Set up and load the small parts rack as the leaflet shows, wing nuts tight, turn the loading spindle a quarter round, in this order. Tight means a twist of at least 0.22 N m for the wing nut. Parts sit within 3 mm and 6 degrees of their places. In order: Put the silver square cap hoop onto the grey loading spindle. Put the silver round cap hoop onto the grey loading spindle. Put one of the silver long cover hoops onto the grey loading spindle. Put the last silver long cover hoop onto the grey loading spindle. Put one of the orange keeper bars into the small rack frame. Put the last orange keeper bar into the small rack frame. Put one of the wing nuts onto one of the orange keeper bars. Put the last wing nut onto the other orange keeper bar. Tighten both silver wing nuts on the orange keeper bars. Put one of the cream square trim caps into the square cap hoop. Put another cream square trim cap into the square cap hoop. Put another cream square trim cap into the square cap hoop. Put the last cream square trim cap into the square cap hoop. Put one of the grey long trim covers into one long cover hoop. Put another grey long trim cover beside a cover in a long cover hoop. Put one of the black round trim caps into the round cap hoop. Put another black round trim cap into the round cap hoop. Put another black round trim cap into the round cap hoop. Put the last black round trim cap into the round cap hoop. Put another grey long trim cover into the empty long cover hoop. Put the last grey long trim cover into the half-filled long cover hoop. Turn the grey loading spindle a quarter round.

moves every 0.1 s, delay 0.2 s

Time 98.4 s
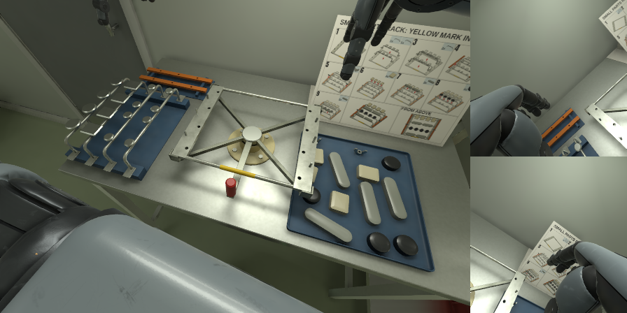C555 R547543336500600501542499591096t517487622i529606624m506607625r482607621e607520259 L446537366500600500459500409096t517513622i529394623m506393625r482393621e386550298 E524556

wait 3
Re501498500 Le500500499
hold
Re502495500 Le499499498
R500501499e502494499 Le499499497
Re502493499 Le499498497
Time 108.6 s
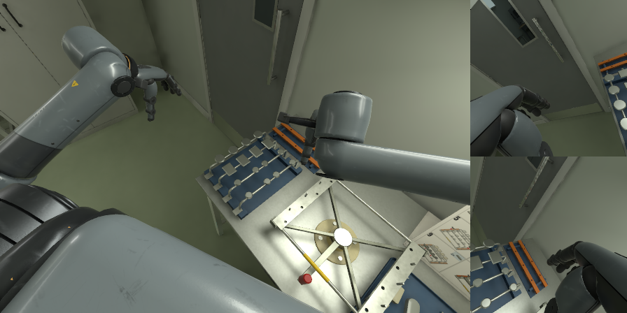C555 R548604336500600501542499591096t517487622i529606623m506607625r482607621e611548260 L446598367500600500459500409096t517513622i529394623m506393625r482393621e385581276 E524556

B500500427
B500500431
L499500499 B500500437
B500500444
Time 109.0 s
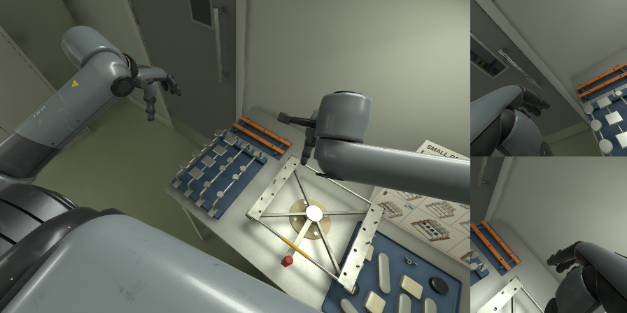C555 R548604335500600501542499591096t517487622i529606623m506607625r482607621e611548260 L446598366500600500459500409096t517513622i529394623m506393625r482393621e385581276 E524556

R499500500 B500500451
L499500500 B500500459
B500500467
R499500500 L499500499 B500500475
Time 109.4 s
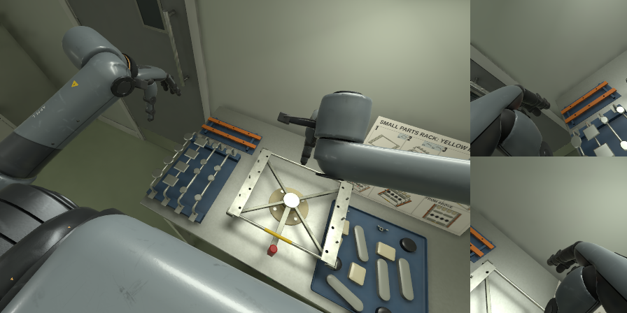C555 R547604336500600501542499591096t517487622i529606623m506607625r482607621e611548260 L446598366500600500459500409096t517513622i529394623m506393625r482393621e385581276 E524556

L499500499 B500500483
R498500500 L498500499 B500500492
L498500500
hold
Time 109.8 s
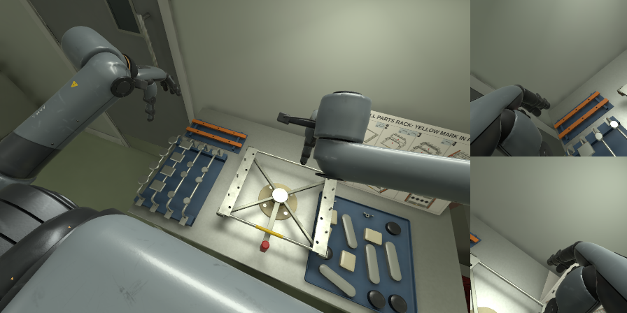C555 R547604336500600501542499591096t517487622i529606623m506607625r482607621e611548260 L446598366500600500459500409096t517513622i529394623m506393625r482393621e385581276 E524556

hold
hold
hold
hold
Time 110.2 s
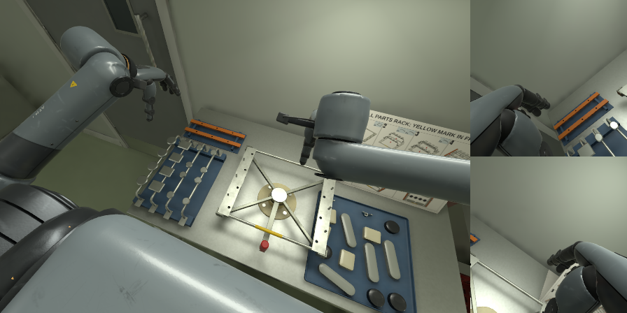C555 R547604336500600501542499591096t517487622i529606623m506607625r482607621e611548260 L446598366500600500459500409096t517513622i529394623m506393625r482393621e386581275 E524556

E488502
E462507
E432512
E414516
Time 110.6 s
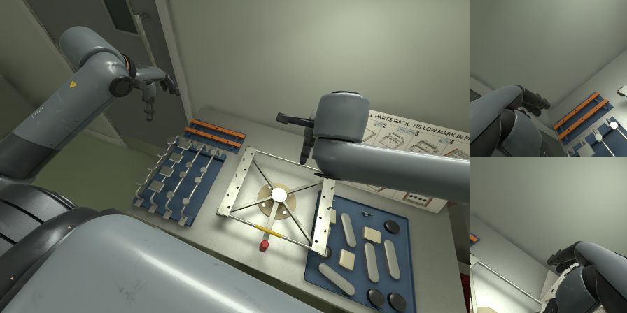C555 R546604336500600501541499591096t517487622i529606623m506607625r482607621e611548261 L444598366500600500460500408096t517513622i529394623m506393625r482393621e385581274 E524556

E418515
E443510
hold
hold
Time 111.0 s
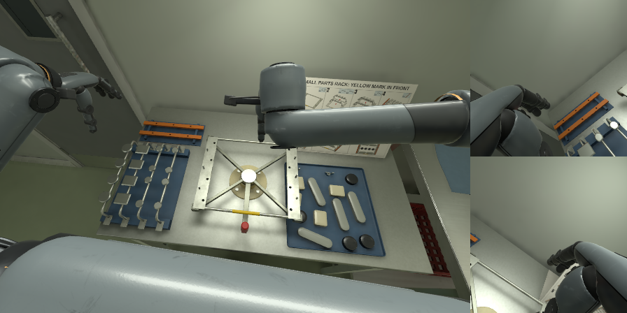C559 R512603347500600501511499599096t517487622i529606623m506607625r482607621e597547296 L406597344500600500490500401096t517513622i529394623m506393625r482393621e378580239 E506559

hold
hold
hold
hold
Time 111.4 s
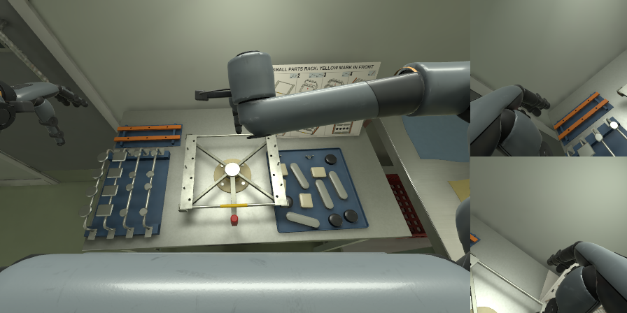C560 R500603348500600501500499600096t517487622i529606623m506607625r482607621e590546306 L395597335500600500500500400096t517513622i529394623m506393625r482393621e378580227 E500560

hold
Rr500499500
Rr502482501
Rr504452490
Rr505437462
Rr503454450
hold
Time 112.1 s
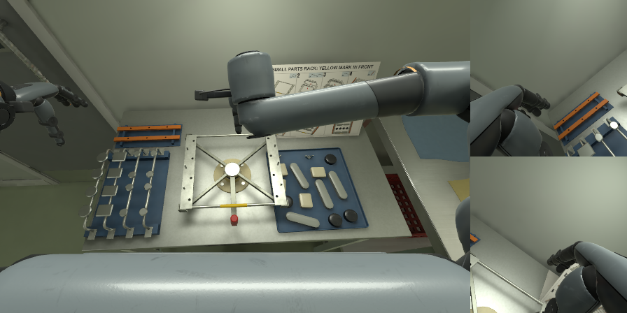C560 R500603348500600501500499600096t517487622i529606623m506607625r485573618e590546306 L395597335500600500500500400096t517513622i529394623m506393625r482393621e378580227 E500560

Rr500497479
Rr500500492
R501500500t500502501i500498501m500498500r500500495
R508504499500497500500t500507502i499493501m500492500
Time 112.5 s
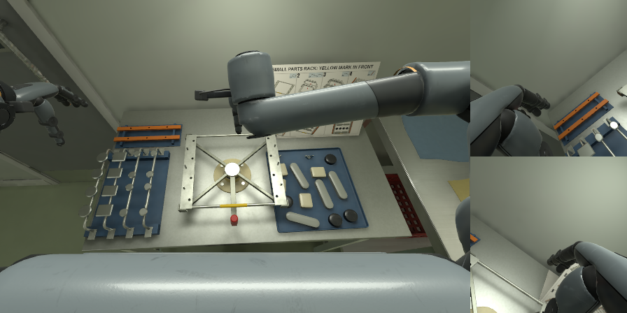C560 R500603348500600501500499600096t517487622i529606623m506607625r487540570e590546306 L395597335500600500500500400096t517513622i529394623m506393625r482393621e378580227 E500560

R517510497499493499500t500511502i499489501m500488500
R532519495498487498500t500510501i499488500m500488500
R544527494498481497500t500512500i499489500m500488500
R552531492499478497500t500510500i499488500m500488500e542494459
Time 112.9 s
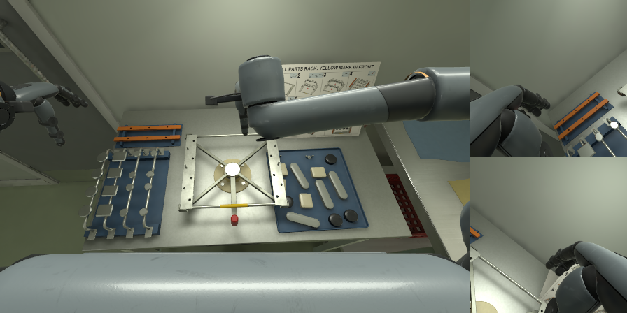C560 R506606347501600500493500600085t517495624i528597625m506598625r487540567e594547304 L395597335500600500500500400096t517513622i529394623m506393625r482393621e378580227 E500560

R554532491499478497500t500511500i499488500m500488500e538490457
R554533491499478496500t500512500i499488500m500488500e531490458
R554534492499477496500t500511500i499488500m500488500e524489461
R553533492499477496500t500510500i499488500m500488500
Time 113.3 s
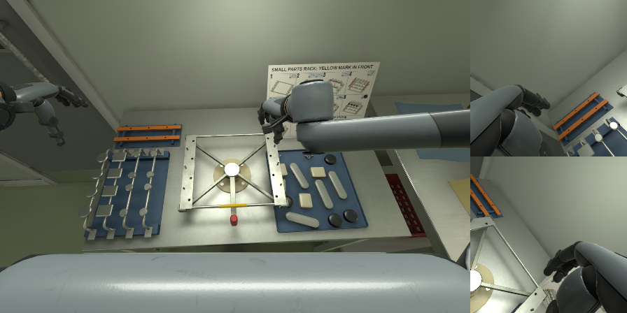C560 R527619344507600499462504592058t517508624i527582625m506583625r487540567e610545288 L395597335500600500500500400096t517513622i529394623m506393625r482393621e378579227 E500560

R554533491499477496500t500509500i500495500m500495500
R555534491500477496500t500509500i500495500m500495500
R554532492500478496500t500501499
R552531492501479496500t500509498i499492499m500492498r500500498
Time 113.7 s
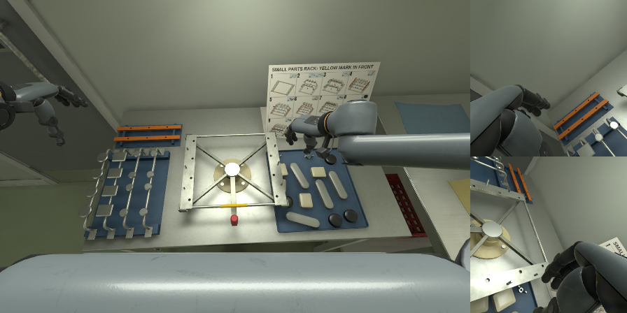C560 R551634340514599502433508574035t517520624i526571625m506572625r487540567e619540272 L395597335500600500500500400096t517513622i529394623m506393625r482393621e378580227 E500560

R548530492501479496500t500502500i500499500m500498500r500499500
R539525493501482497500t500508499i500497499m500497499r500500499e493483513
R530517496501487497500t500499501i500503500m500502501r500500501e490484518
R525513497501490497500e493491513
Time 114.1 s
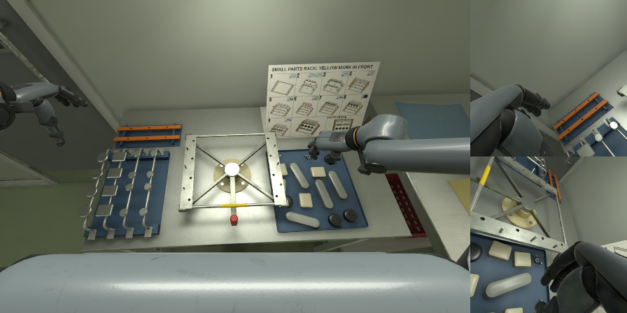C560 R573647337517598508414511550023t517526623i525566624m506566624r487540566e620536269 L395597335500600500500500400096t517513622i529394623m506393625r482393621e378580227 E500560

R522513496500491498500
R520513495500491498500
R525517494500488498500
R536522493501485498500
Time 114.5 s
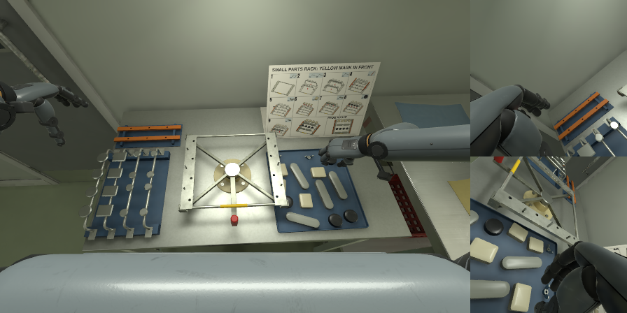C560 R583653336519597513408513537026t517526624i525568624m506568625r487540567e618532273 L395597335500600500500500400096t517513622i529394623m506393625r482393621e378580227 E500560

R542526492502482498500
R545528492503480498500
R547529492503479498500
R537523493503484499500
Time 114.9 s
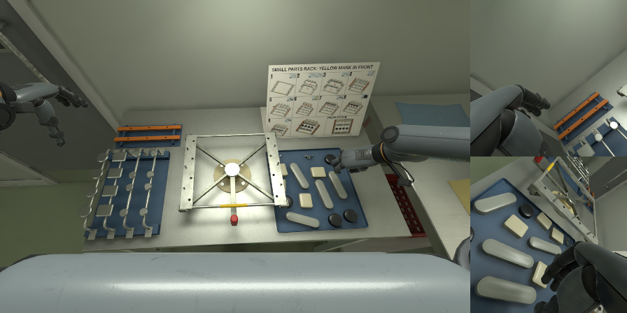C560 R599663333519596519403516516026t517526624i525568624m506568625r487540567e620542270 L395597335500600500500500400096t517513622i529394623m506393625r482393621e378580227 E500560

R525515495502489499500
R512507498e498506504
R503502499500498499500
hold
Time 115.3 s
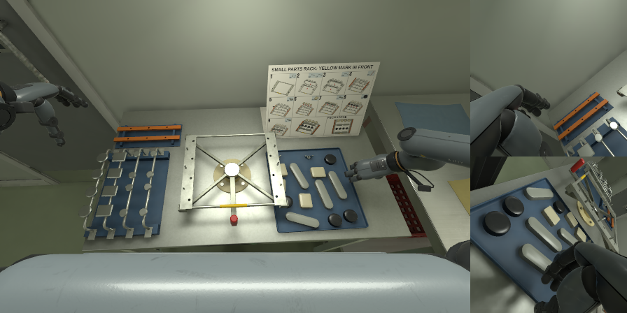C560 R613671330516595526402517495026t517526624i525568624m506568625r487540567e620552269 L395597335500600500500500400096t517513622i529394623m506393625r482393621e378580227 E500560

R500500500
R500501500
R501507501
R501512502
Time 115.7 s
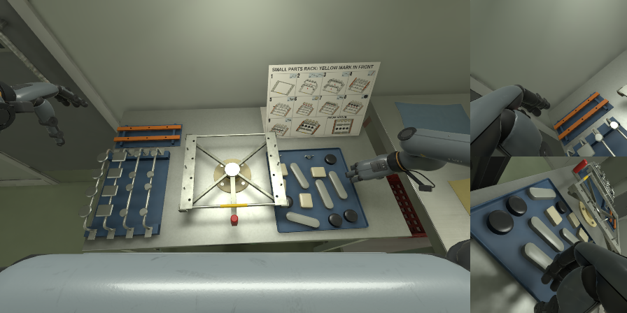C560 R613671331516595526402518495026t517526624i525568624m506568625r487540567e620552270 L395597335500600500500500400096t517513622i529394623m506393625r482393621e378580227 E500560

R500515502
R499514500
R499511499
R502507500
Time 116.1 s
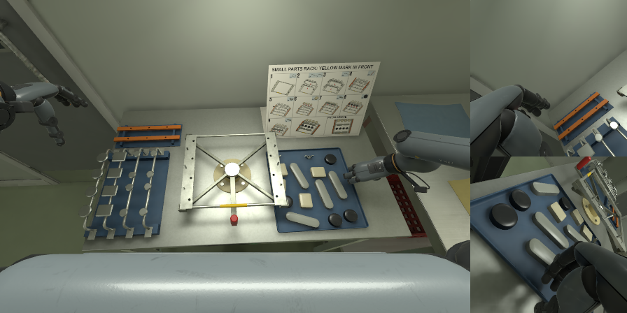C560 R613677331516595526402518495026t517526624i525568624m506568625r487540567e619556271 L395597335500600500500500400096t517513622i529394623m506393625r482393621e378580227 E500560

R508504500
R516501500
R519500501
R521500501i500498500
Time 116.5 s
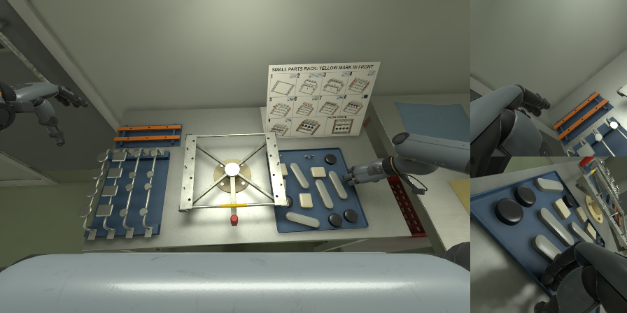C560 R616679331516595526402518495026t517526624i525569624m506568625r487540567e618560272 L395597335500600500500500400096t517513622i529394623m506393625r482393621e378580227 E500560

R520500501
R521501501i500497500
R521501501
R520501500i500497500e498512498
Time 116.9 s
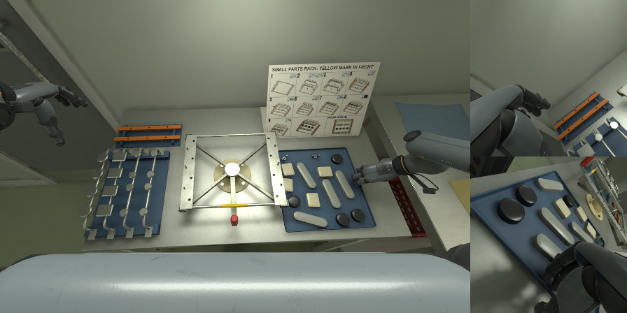C560 R624679332516595526402518495027t517525624i526570625m506568625r487540567e617562272 L395597335500600500500500400096t517513622i529394623m506393625r482393621e378580227 E500560

R521501500i500497500e497512498
R520501500e496512501
R513501501i500496499e496507502
hold
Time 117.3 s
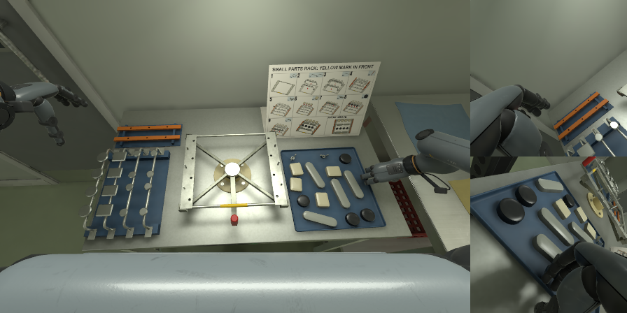C560 R633679332516595526402518494027t517525624i526569625m506568625r487540567e616567271 L395597335500600500500500400096t517513622i529394623m506393625r482393621e378580227 E500560

hold
hold
R501500500
Lm500507500r500502500
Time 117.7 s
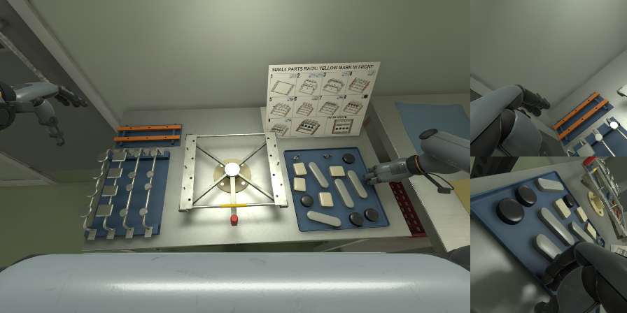C560 R634679332516595526402518495026t517525624i525567625m506568625r487540567e615569272 L395597335500600500500500400096t517513622i529394623m506393625r482393621e378580227 E500560

R501500500500501500500 Lm500533495r502520501
Ri500498500 Li500501500m500556474r504551488
Lm500553458r505563459
Lm500530460r503545449
Ri500498499 Lm500510477
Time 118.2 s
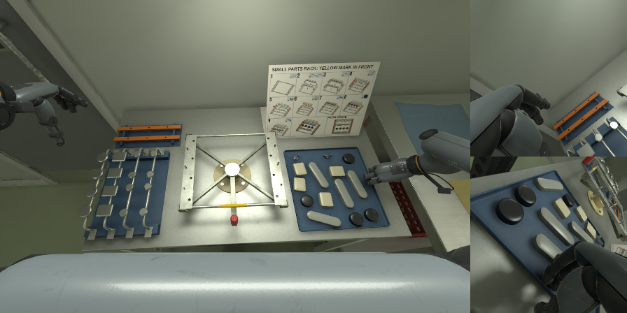C560 R635679332516595526402518495026t517525624i525568625m506568625r487540567e615568272 L395597335500600500500500400086t517513622i529394624m506426619r484415621e378580227 E500560

Lm500503491
Lm500501494r500501494
R500500500t500501500i500499500 L500501500500499500500t500497501i499508502m500500496r500499496
R498498500t500505499i500498500m500498499r500500499 L500505498501495500500t500492502i499513502
